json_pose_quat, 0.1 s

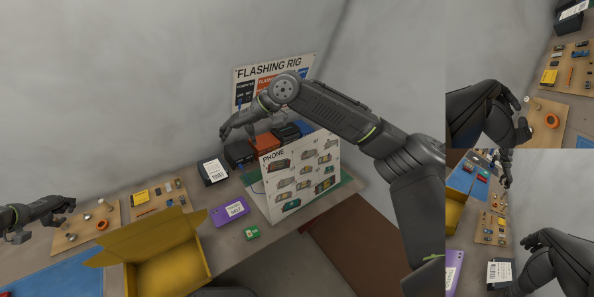R 508 -56 1095, 0 0 -100, 17 99 0, 81, tips 13 -10 103, 18 89 104, 3 90 105, -11 90 102, -24 88 86. L 349 472 936, 0 0 -100, -98 17 0, 5, tips 15 -26 90, 15 -53 92, 6 -36 63, -8 -34 55, -18 -33 50. Base. Camera 133 0 1455, 69 -1 -72, -2 -100 0
{"right": {"position": [0.508, -0.056, 1.095], "rotation": [0.001, 0.085, 0.996, -0.001], "gripper": 0.081, "thumb": [0.013, -0.010, 0.103], "index": [0.018, 0.089, 0.104], "middle": [0.003, 0.090, 0.105], "ring": [-0.011, 0.090, 0.102], "little": [-0.024, 0.088, 0.086]}, "left": {"position": [0.349, 0.472, 0.936], "rotation": [0.001, 0.643, -0.766, -0.002], "gripper": 0.005, "thumb": [0.015, -0.026, 0.090], "index": [0.015, -0.053, 0.092], "middle": [0.006, -0.036, 0.063], "ring": [-0.008, -0.034, 0.055], "little": [-0.018, -0.033, 0.050]}, "base": [0.000, 0.000, 0.000]}

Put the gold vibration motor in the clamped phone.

{"right": {"rotation": [0.001, 0.085, 0.996, 0.000]}, "left": {"position": [0.368, 0.394, 0.925], "rotation": [-0.002, 0.502, -0.865, 0.001], "index": [0.015, -0.052, 0.092], "middle": [0.005, -0.036, 0.063]}}
